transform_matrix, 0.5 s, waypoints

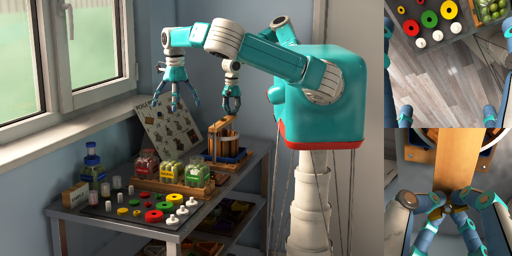R 277 -476 197, 0 -1 -100, 54 -84 1, 10, tips 0 -12 122, 13 0 123, 0 12 122, -13 0 122. L 479 104 369, 0 0 -100, 0 -100 0, 126, tips 0 73 123, 73 0 123, 0 -73 123, -73 0 123. Base. Camera 346 1711 732, 5 -96 -27, -100 -5 -1
right matrix: 0.844 0.536 -0.004 0.277 0.536 -0.844 -0.009 -0.476 -0.008 0.006 -1.000 0.197; gripper: 0.010; thumb: 0.000 -0.012 0.122; index: 0.013 0.000 0.123; middle: 0.000 0.012 0.122; ring: -0.013 0.000 0.122
left matrix: 1.000 0.000 -0.001 0.479 0.000 -1.000 0.000 0.104 -0.001 0.000 -1.000 0.369; gripper: 0.126; thumb: 0.000 0.073 0.123; index: 0.073 0.000 0.123; middle: 0.000 -0.073 0.123; ring: -0.073 0.000 0.123
base: 0.000 0.000 0.000

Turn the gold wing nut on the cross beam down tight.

right matrix: 0.868 0.496 -0.005 0.277 0.496 -0.868 -0.011 -0.477 -0.010 0.007 -1.000 0.197; gripper: 0.000; thumb: 0.000 0.008 0.109; index: -0.016 -0.001 0.101; middle: 0.000 -0.015 0.102; ring: 0.015 -0.001 0.101
left matrix: 1.000 0.000 -0.001 0.479 0.000 -1.000 0.000 0.104 -0.001 0.000 -1.000 0.370
base: 0.000 0.000 -0.001
